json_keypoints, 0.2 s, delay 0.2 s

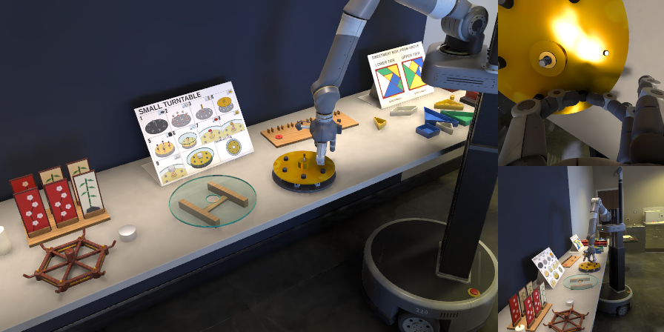R 457 317 52, 1 -4 -100, 16 -99 4, 10, tips 0 -14 157, 30 107 171, 0 19 159, -30 94 177. Base. Camera 79 1804 972, 35 -77 -53, -92 -40 -4
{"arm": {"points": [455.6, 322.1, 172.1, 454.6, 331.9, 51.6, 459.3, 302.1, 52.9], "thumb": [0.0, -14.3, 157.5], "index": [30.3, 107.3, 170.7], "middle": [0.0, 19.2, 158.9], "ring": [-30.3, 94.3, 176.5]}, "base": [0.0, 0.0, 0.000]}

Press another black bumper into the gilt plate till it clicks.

{"arm": {"points": [456.5, 320.1, 159.5, 456.2, 324.8, 39.2, 459.4, 305.1, 40.1], "thumb": [0.0, -1.5, 149.5], "index": [30.3, 102.8, 173.1], "middle": [0.0, -1.2, 148.1], "ring": [-30.3, 93.3, 176.4]}, "base": [0.1, 0.0, 0.000]}
